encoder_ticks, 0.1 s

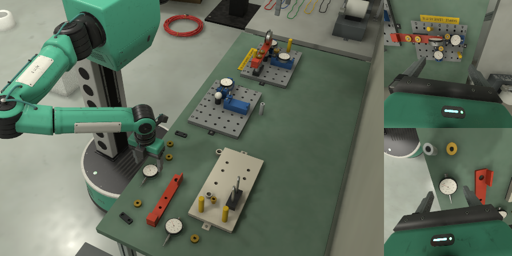R joints 97 73 -110 120 -95 77 -49, 466 -376 58, 0 0 -100, 99 12 0, 76. L joints 104 71 -87 93 96 -106 23, 551 501 273, 0 0 -100, 0 100 0, 110. Torso joints 600. Base. Camera 1019 -974 1028, -38 60 -71, 85 53 0
3155,2882,791,3417,966,2925,1486,76,3231,2857,1062,3110,3136,839,2312,110,600,0,0,2048

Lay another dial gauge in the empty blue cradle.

3150,2880,790,3416,961,2920,1488,76,3231,2857,1062,3109,3136,839,2312,110,600,0,0,2048
